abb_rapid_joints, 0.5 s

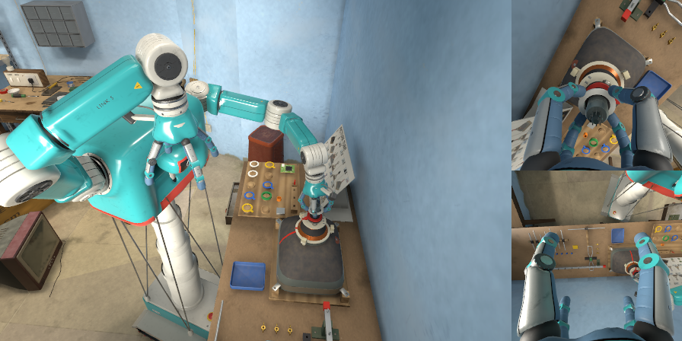R joints 133 68 -86 87 133 -113 -7, 364 -245 1418, 0 0 -100, 48 88 1, 126, tips 0 -73 123, 72 0 123, 0 72 123, -72 0 123. L joints 76 32 -63 71 -106 86 -30, 578 127 1027, 16 -5 -99, 14 -99 7, 47, tips 0 30 123, 30 0 123, 0 -30 123, -31 0 123. Torso joints 539. Base. Camera 706 -630 1806, -33 70 -63, 91 42 -1
T_ROB_R: MoveAbsJ [133.1,68.1,-85.7,87.5,132.6,-113.1,-7.2], vmax, fine, tool0;
T_ROB_R: g_MoveTo 126.1;
T_ROB_R: Set_thumb [0.0,-72.6,123.2];
T_ROB_R: Set_index [72.4,0.0,123.3];
T_ROB_R: Set_middle [0.0,72.4,123.3];
T_ROB_R: Set_ring [-72.4,0.0,123.3];
T_ROB_L: MoveAbsJ [76.0,31.5,-62.8,70.9,-106.3,85.5,-29.7], vmax, fine, tool0;
T_ROB_L: g_MoveTo 47.0;
T_ROB_L: Set_thumb [0.0,30.2,122.9];
T_ROB_L: Set_index [29.6,0.0,122.7];
T_ROB_L: Set_middle [0.0,-30.2,123.0];
T_ROB_L: Set_ring [-30.9,0.0,122.8];
Set_torso [539.4];
Set_base [0.0,0.0,0.0];

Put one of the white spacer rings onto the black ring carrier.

T_ROB_L: MoveAbsJ [79.4,24.6,-63.8,54.8,-100.8,91.8,-37.9], vmax, fine, tool0;
T_ROB_L: g_MoveTo 32.4;
T_ROB_L: Set_thumb [0.0,24.3,121.7];
T_ROB_L: Set_index [21.8,0.0,120.0];
T_ROB_L: Set_middle [0.0,-20.6,120.5];
T_ROB_L: Set_ring [-22.2,0.0,120.6];
